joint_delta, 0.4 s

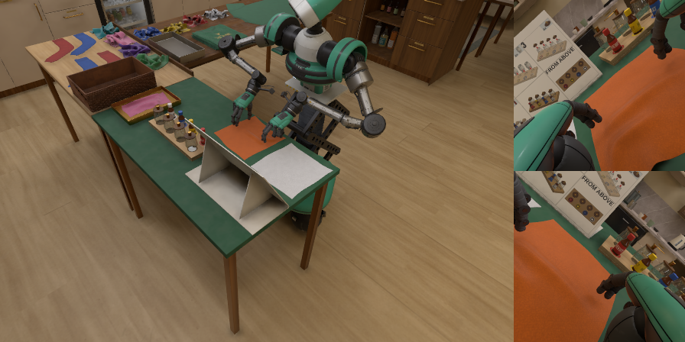R joints 63 55 -86 138 11 -78 81, 410 -91 843, 18 2 -98, 97 14 18, 87, tips 15 -5 124, 24 97 125, 6 97 125, -10 40 66, -21 39 59. L joints 26 54 -54 143 2 -79 65, 389 107 844, 20 -3 -98, -97 12 -21, 86, tips 15 4 124, 24 -97 125, 7 -97 126, -10 -40 66, -22 -39 59. Torso joints 232. Base. Camera 1266 962 1792, -49 -53 -69, -75 66 2

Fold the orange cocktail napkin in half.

R508498513496532495495478t500511501i500488500m500490500l500500500 L520489515491549485484472t500476500i499514500m500513499r500500498l500501500 B500500500
